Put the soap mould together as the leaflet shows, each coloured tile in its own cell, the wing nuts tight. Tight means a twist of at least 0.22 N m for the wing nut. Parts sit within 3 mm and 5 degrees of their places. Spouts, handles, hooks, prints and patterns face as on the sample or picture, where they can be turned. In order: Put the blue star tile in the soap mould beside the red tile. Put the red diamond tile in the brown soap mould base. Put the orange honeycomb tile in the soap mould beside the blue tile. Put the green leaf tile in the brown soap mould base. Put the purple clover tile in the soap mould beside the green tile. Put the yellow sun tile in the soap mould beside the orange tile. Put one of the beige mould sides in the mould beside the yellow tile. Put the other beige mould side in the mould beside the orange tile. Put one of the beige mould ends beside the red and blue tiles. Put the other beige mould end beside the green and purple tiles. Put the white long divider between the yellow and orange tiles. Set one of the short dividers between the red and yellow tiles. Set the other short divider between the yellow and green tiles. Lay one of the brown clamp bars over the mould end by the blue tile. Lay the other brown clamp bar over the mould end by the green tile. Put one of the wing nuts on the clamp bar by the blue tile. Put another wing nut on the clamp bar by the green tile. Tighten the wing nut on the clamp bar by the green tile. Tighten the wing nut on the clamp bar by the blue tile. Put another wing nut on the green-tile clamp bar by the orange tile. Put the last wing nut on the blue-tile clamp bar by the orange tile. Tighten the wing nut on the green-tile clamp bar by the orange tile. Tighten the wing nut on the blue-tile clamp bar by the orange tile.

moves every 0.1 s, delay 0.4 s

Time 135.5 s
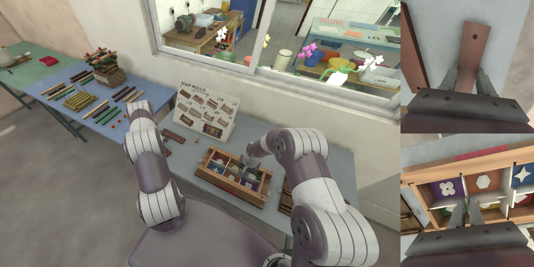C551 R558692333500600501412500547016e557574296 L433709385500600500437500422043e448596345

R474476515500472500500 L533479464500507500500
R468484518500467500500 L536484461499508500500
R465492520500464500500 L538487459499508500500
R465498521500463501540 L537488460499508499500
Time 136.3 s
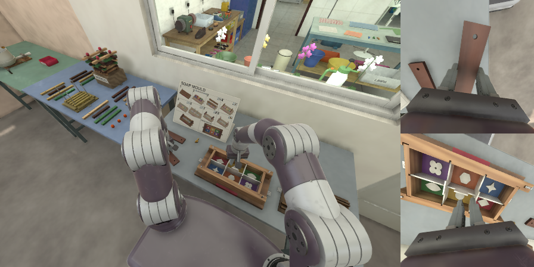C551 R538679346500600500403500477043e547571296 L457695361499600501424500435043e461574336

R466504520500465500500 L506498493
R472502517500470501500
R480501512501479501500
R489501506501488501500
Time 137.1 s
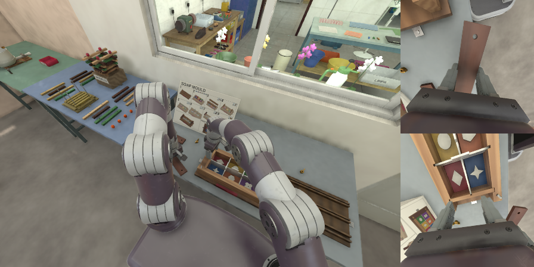C551 R516681359500600500448500414062e534587303 L465694352500600500420500440043e468569333

B500502500
B502509500
B504520500
B506531500
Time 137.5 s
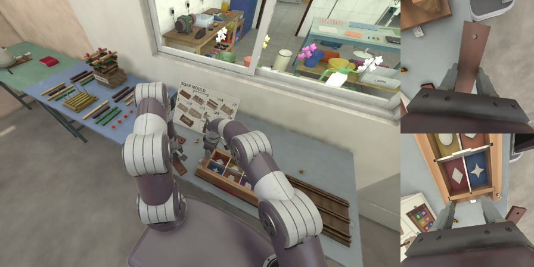C551 R516681359500600500449500414062e534587303 L465694352500600500420500440043e467570333

L497501502500500499500 B508540500
B510549500
B511555501
B512560501
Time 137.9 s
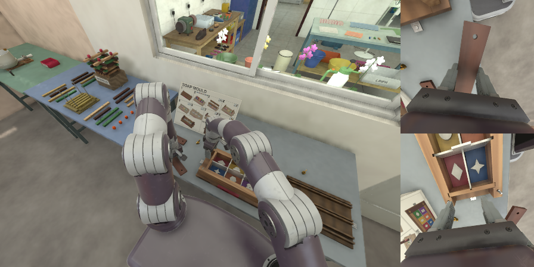C551 R515681360499600501449500414062e532587304 L464694353499600500420499440043e465570334

B513563500
B513564500
B512564500
B512560500
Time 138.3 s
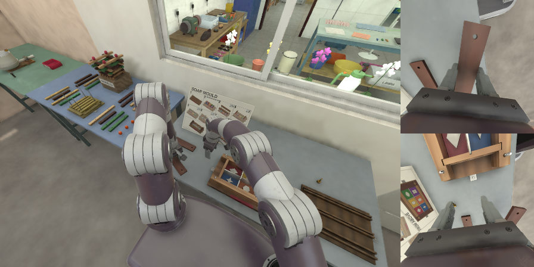C551 R515681360500600500449500414062e533587303 L464694352500600500420500440043e466570333

B511556500
B510549501
B508542500
B507533500
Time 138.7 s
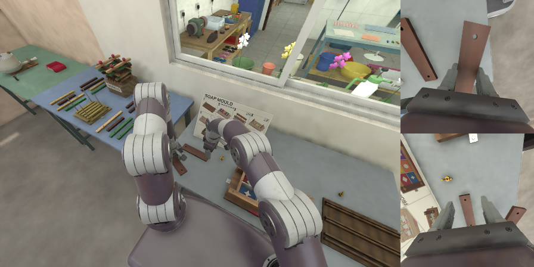C551 R516682359500600500449500414062e534587302 L465694352500600500420500440043e468570332

B504523500
B502512500
hold
hold
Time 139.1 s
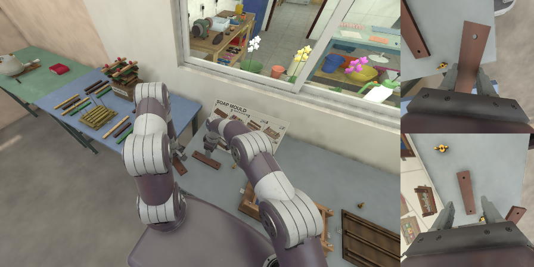C552 R517682359500600500449500414062e535586302 L465694351500600500420500440043e468569332

hold
hold
hold
hold
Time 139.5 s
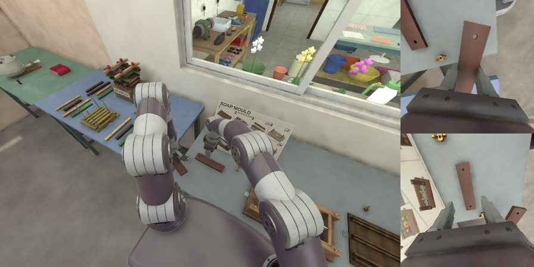C551 R516681359500600500449500414062e534586303 L465694352500600500420500440043e468569333

hold
hold
R500505498 L500495499
R499514499 L498491500
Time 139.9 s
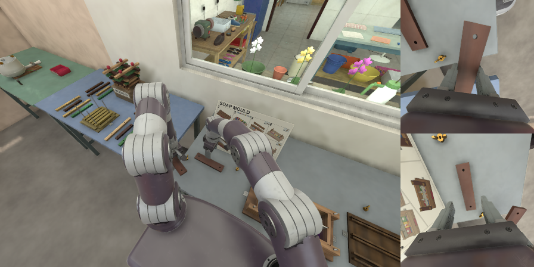C551 R516682359500600500449500414062e534587303 L465694352500600500420500440043e467570333

R498528500 L497489501
R498537500 L498490501
R498540500 L499494500
R499537500
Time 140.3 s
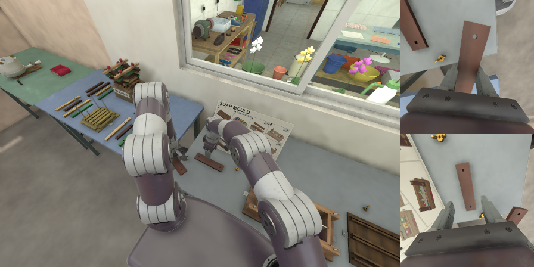C551 R515684360500600500449500414062e533589304 L464693352500600500420500440043e467568332

R499526500
R499515499
R500505499
hold
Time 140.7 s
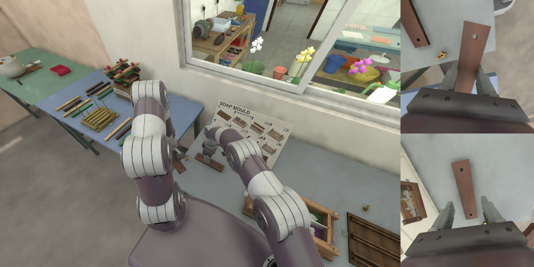C551 R515700360500600500449500414062e532602306 L464690353500600500420500440043e467567331

hold
hold
hold
hold
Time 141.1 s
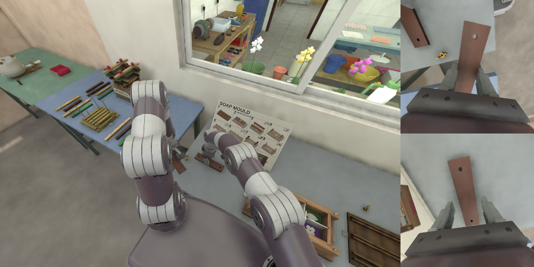C551 R515704360500600500449500414062e532605306 L464690353500600500420500440043e467567331

hold
hold
hold
R500499498
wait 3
R501501498
R501504498
R500508499
R500511499501499500500
R500511499
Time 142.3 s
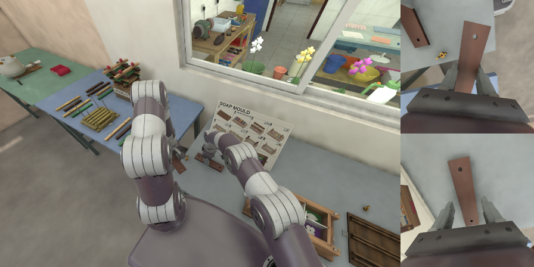C551 R515704360500600500449500414062e532605306 L464690353500600500420500440043e467567331

R500509498
R500506499
R501504498
R501501499
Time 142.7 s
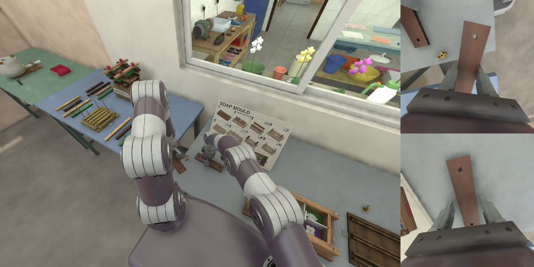C551 R515709360500600501449501414062e532609306 L464690353500600500420500440043e467567331

hold
hold
R500499498500500500460
R500499498500500500460
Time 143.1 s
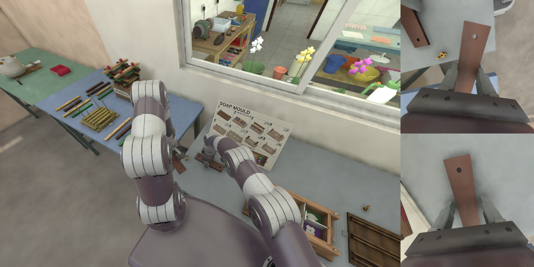C551 R515711360500600501449501414062e532611307 L464690353500600500420500440043e467567331

R500499499500500500460
R501499499500500500490
R501499499500500500490
R500499498500500500490
R500499498
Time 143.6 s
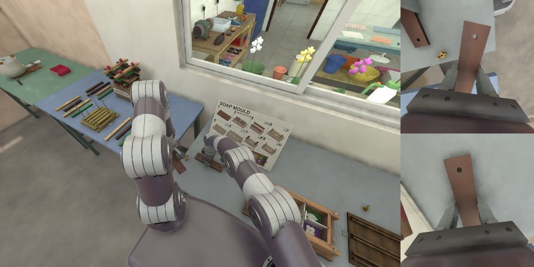C551 R514711360500600501449501414043e532611307 L464690353500600500420500440043e467567331

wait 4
R501492498
R503484497500501500500 L502498499500501500500
R509471493500503500500 L507497496500503500500
R515462488500505500500 L516496492500505500500
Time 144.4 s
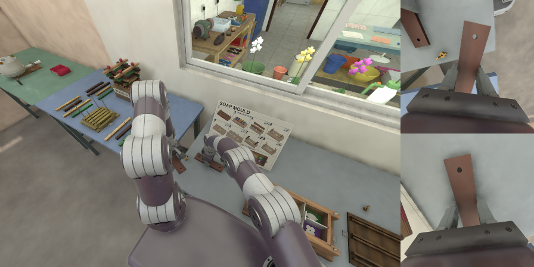C551 R514711360500600501449500414043e532611307 L464690353500600500420500440043e467567331

R525460481500508500500 L530495486500509500500
R534465475499511500500 L541493481500512500500
R541474471499513500500 L549492478501514500500
R544481469499515500500 L551492477500515499500
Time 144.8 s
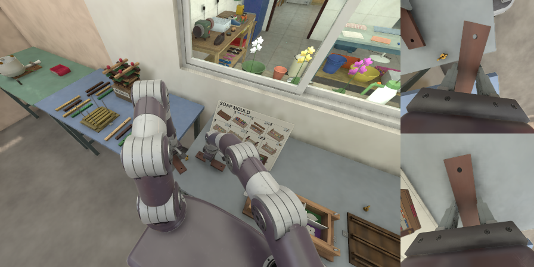C551 R518701357500600501446501416043e534599305 L467690351500600500418500443043e469566330

R545486467499516499500 L552493476500516499500
R546489466499516499500 L552493477500516499500
R546492466499515499500 L552492477500516499500
R547492466500515499500 L553492477499516499500
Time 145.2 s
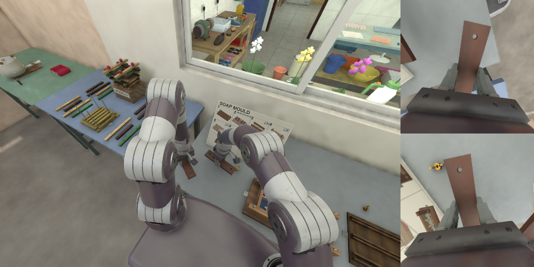C551 R533690347499600502432500426043e542581300 L485687344499600501409500459043e482562326

R546492466500516499500 L553492476499516499500
R546492466499516500500 L553492477500516499500
R546493466499516500500 L552492477500516499500
R547493466499516499500 L553493477499516499500
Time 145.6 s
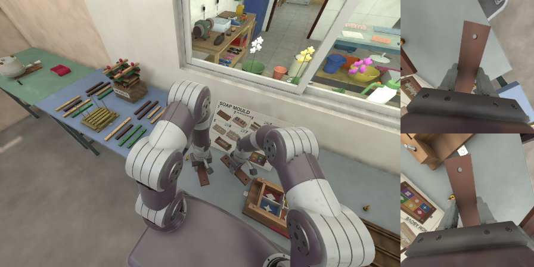C551 R551686334500600502418501443043e553571294 L506685335500600501402500481043e497560319

R546493467500515499500 L552493477499516499500
R545492467500515499500 L552493477500516499500
R546492466499516499500 L553492477500516499500
R545492467499516499500 L552493477499515499500
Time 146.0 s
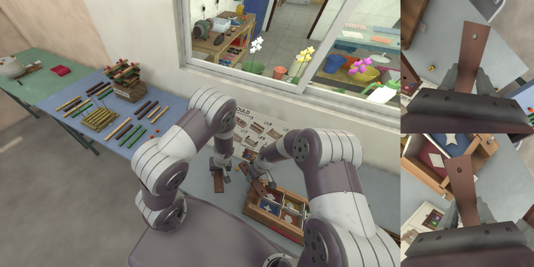C551 R572683320500600502406500466043e565564287 L531682326500600501400500507043e510559310

R545492467500516500500 L552496478499515499500
R546492467500516500500 L552499478500516499500
R546493468499515499500 L545505480500514499500
R545493468499515499500 L536510484500511499500
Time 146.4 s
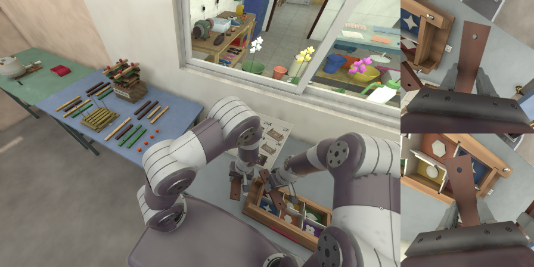C551 R589681308500600502401500484043e576560279 L549679318500600501403499526043e519561302

R545492467499516499500 L523512490499507499500
R545492467499516499500 L511510495500504499500
R544493468499516499500 L503505499
R544495468500515499500
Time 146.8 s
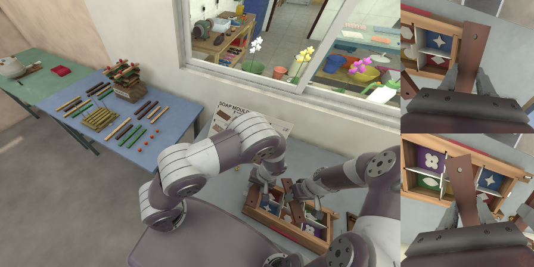C551 R608678295500600502400500506043e587558270 L568681310500600501410499544043e529567296

R545500468500515499500 L499499500
R543506470499515499500
R536515475499513500500
R528521480500510499500
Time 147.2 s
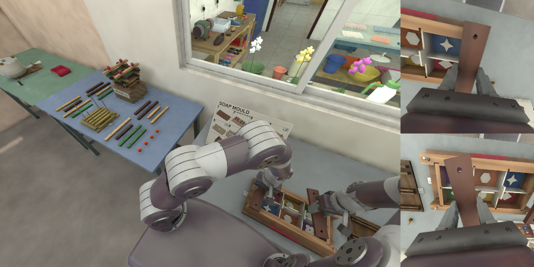C551 R627676282500600502404499528043e597558261 L571684309501600501412500548043e532570296

R516519488500506499500
R506513494
R500506498
hold
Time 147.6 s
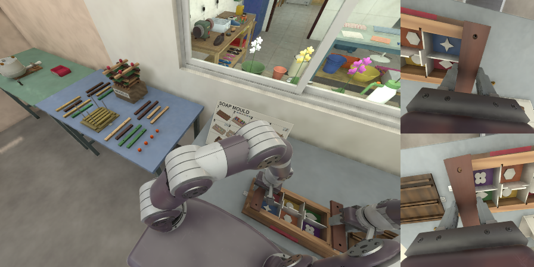C551 R642681271500600502411499545043e607564256 L571684309501600501412500548043e531570296

hold
hold
hold
hold
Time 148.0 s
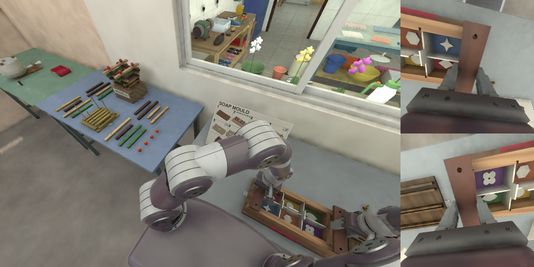C551 R644685270501600502412500547043e610567256 L571684309500600501412500548043e532570296

R498499500 L498499500
L497499500
hold
R498498500
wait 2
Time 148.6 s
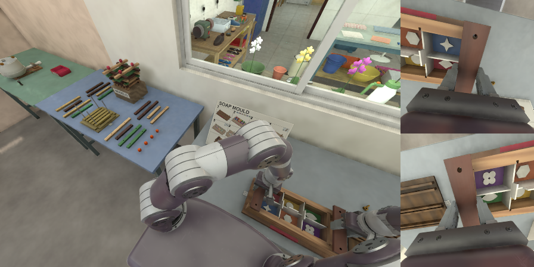C551 R644685270501600502412500547043e610568256 L571684309500600501412500548043e531570296

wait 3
R498500500 L498500500
R498501500 L498501500499500500500
R498502499 L498502500
R499503499499500499500 L498503500
R499504499 L498504499
R498504500 L498504499
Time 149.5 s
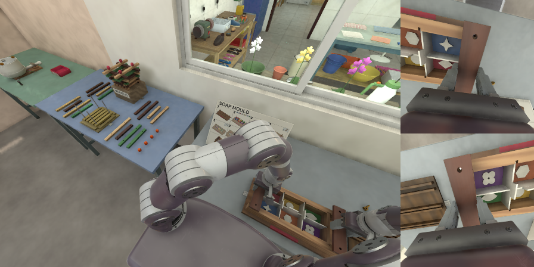C551 R644686270501600502412500547043e610568256 L570684309500600501412500548043e532571297

R498502500 L499503500
R499501500 L499501500
hold
hold
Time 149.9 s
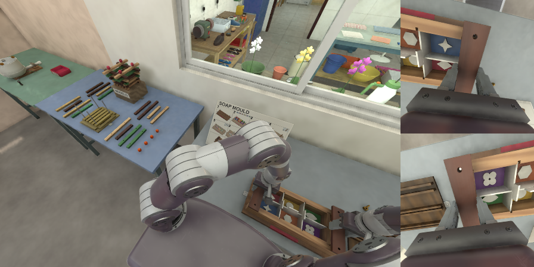C551 R644687270501600501412501547043e610569257 L570686309500600500412500548043e532572297

hold
R499501500 L499502500
R499503500 L499504500
R499506500 L498507499
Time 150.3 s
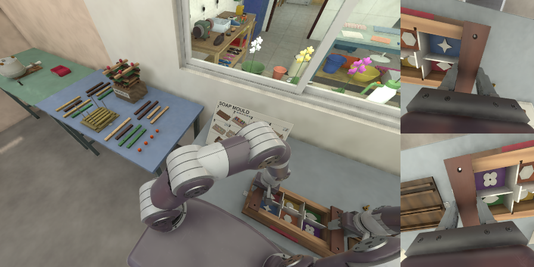C551 R644688270501600501412501547043e611570257 L570687309500600500412500548043e532572297

R499507500 L499507499
R499506500 L499506500
R499503500 L499503500
L498501500500500499500
hold
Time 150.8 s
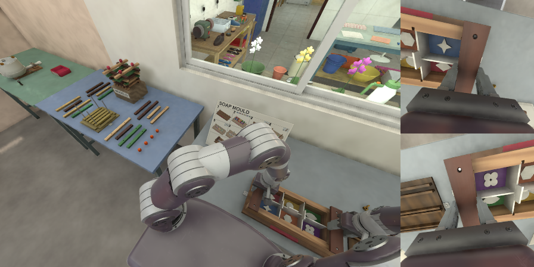C551 R644691270501600501412501547043e612572257 L570689309500600500412500548043e534574297

hold
hold
R499501500501500500515 L499499499500500500515
hold
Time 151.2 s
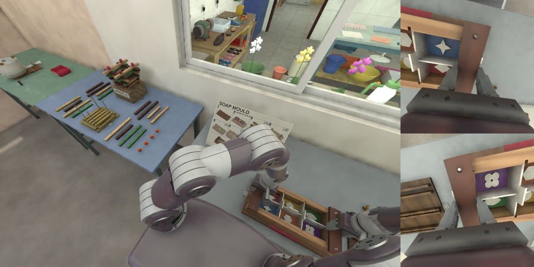C551 R644692270501600501412501547043e612572258 L570691309501600500412501548043e534575298

hold
hold
R497495500 L497496500
R495490501 L495492501
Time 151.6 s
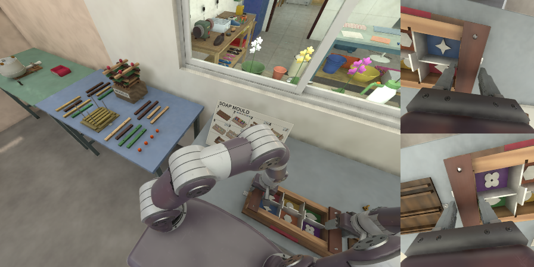C551 R644692270501600501412500547058e613573257 L570691309501600500412501548058e534575297

R490485507 L489487506500499500500
R481480516500501500500 L479483513500498500500
R471481525 L468485520500497500500
R462485532499502500500 L458491526500497500500
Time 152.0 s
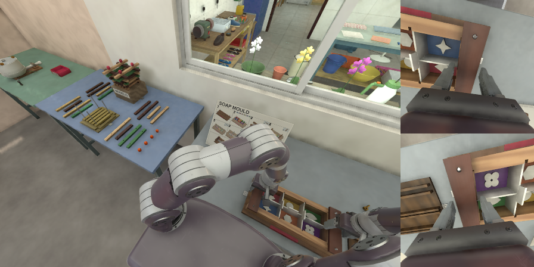C551 R643691270501600501412500547058e611571257 L570690309501600500412501548058e533574297

R457492537499502500464 L453498529500497501464
R456496539500502501500 L451502530500496501500
R456499539501502501500 L452504529500496501500
R457499538 L453505529501496500500
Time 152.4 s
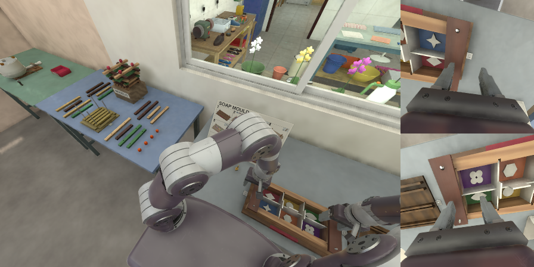C551 R633684280501600501413501548058e603565263 L558684317501600500410501544058e525567302

R456499538500502501500 L451506529501496501500
R456500538500502501500 L451506529501496501500
R455500539501502501500 L451507530501496501500
R456500540501502500500 L452506530501496500500
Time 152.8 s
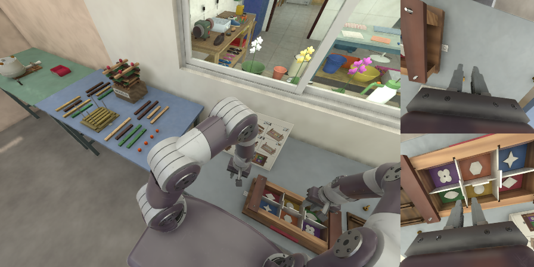C551 R615683296501600501414501551022e592563273 L539686329501600500408501540022e516565311

R456500539 L452506530500496500500
R456500539500502501500 L452506529500496501500
R456500539 L452507530501496501500
R457500539501502501500 L452507530501496501500
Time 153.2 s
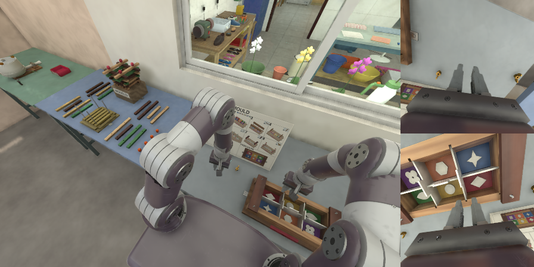C551 R596683314502600500416501554022e581564282 L517689342501600500406501534022e505566322

R457503538501502501500 L452508529501496501500
R457506538501502501500 L453510529501496501500
R459512536501502501500 L457515526501497501500
R463520534501502501500 L464519522501497501500
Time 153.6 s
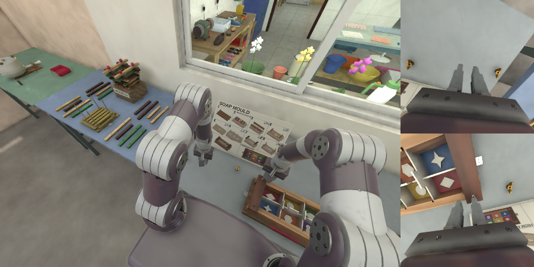C551 R580683328501600500417501556022e570568290 L500692353501600500404501529022e492569331

R470529528 L475519516
R478536520501501501500 L486515509
R487533511 L494509503
R494524504
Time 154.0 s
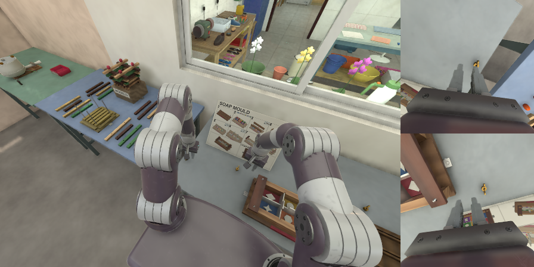C551 R564688343501600500419500558022e560576299 L483698364501600500403501524022e480575338

R498513501 L500499499
hold
R500500499500500500500
hold
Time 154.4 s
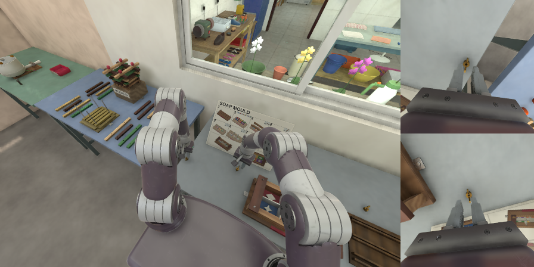C551 R557702349500600500419500559022e556589304 L478702366500600501403500524022e477580341

hold
hold
hold
R502499498 L501499498
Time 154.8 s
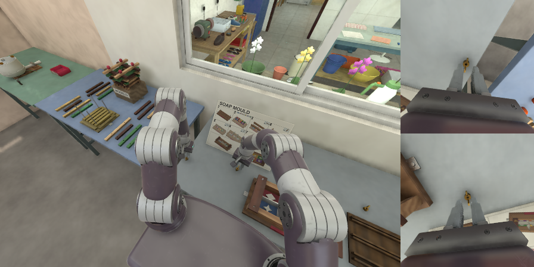C551 R556703349500600500419500559022e556590305 L479702366500600501403500524022e477580341

L502499498
hold
R501500498
hold
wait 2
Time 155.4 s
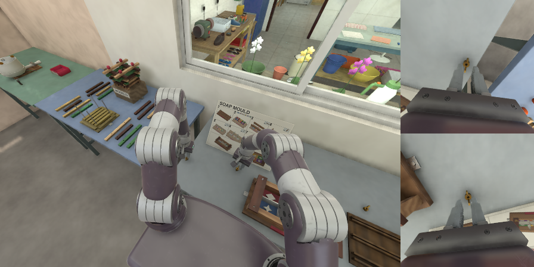C551 R557703349500600500419500559022e557590305 L479702366500600501403500524022e477580341

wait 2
R499502499 L501502498500501500500
R498506499 L501506497500502500500
R497510499 L501510497500502500500
R497512499501499500500 L501512498500502500500
R498511499 L501510498500502500500
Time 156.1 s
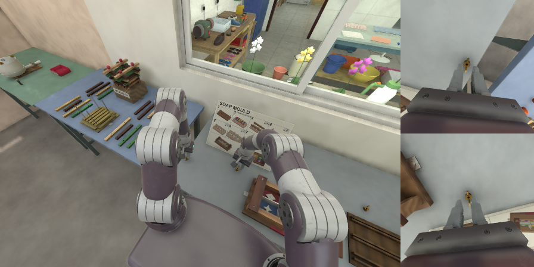C551 R557703349500600500419500559022e556591305 L479702366500600501403500524022e477580341

R500507498 L500507498
hold
hold
L501499499
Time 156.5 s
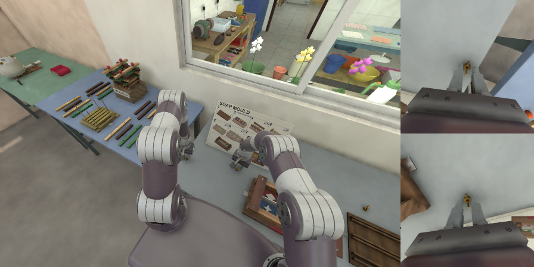C551 R556708349500600501419500558022e556595306 L479707366500600500404500527022e478584343

R500500499500500500478 L501499499500500500478
hold
hold
hold
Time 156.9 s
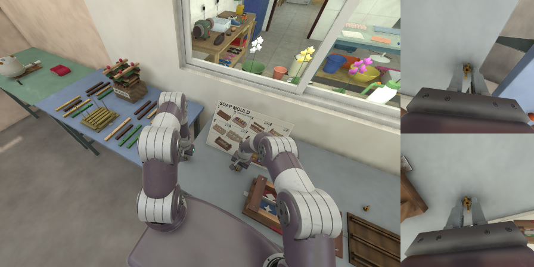C551 R556709349500600501419500558022e556595306 L479708365500600500404500527022e478585343

hold
hold
R501492498 L502492498500501500500
R502483498500501500500 L505485497500502500500
R505468495500503500500 L514474493500507500500
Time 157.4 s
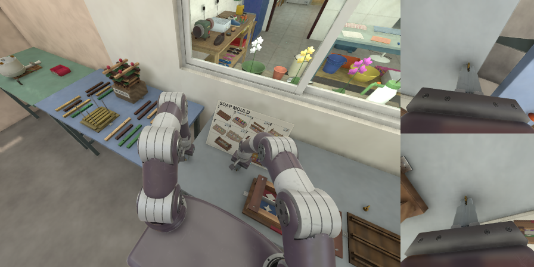C551 R556709349500600501419500558003e556595306 L479708366500600500404500527003e478585343

R510457491500505500500 L524468488500512500500
R519453485500508500500 L536468483500518500500
R528456480500511500500 L544473480500523500500
R537465475499515500500 L549479479500526500500
R543473472499518500500 L551483479499527500500
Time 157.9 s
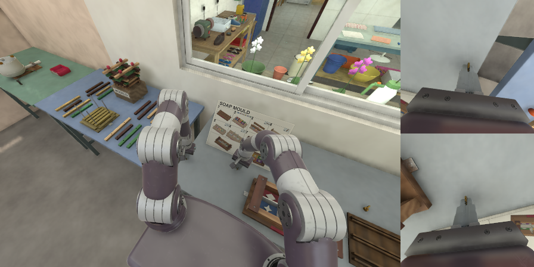C552 R557700348500600501420499560003e557585302 L483701364500600501406500534003e482576338

R546483469499521500500 L552486478499527499500
R548489467499521500500 L552487477499527499500
R549493466499521500500 L552488477500527499500
R549494466500522499500 L552488477500527499500
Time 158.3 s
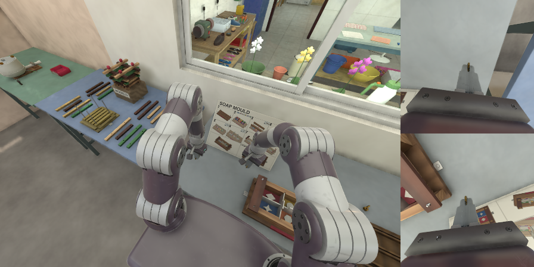C551 R569684340500600501432499573003e565571295 L501691357499600501422499562003e495569331

R549495466500522499500 L553488477499527499500
R549496466499522499500 L553488477499528499500
R549496466499522500500 L552488478499528499500
R549495467499522500500 L551489478500527499500
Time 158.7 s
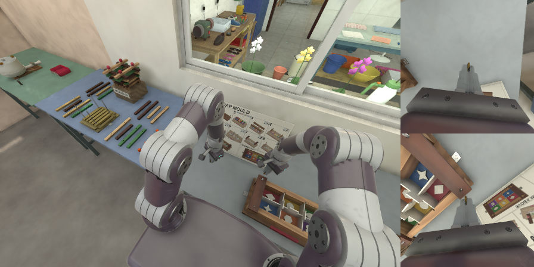C551 R589680327499600501457499590003e577565287 L522686348500600501451499587003e507566322

R549495467499522499500 L552489477500527499500
R549496467499521499500 L552489477499528499500
R549496467500521499500 L552491478499528500500
R549496467500522499500 L551495479500527499500
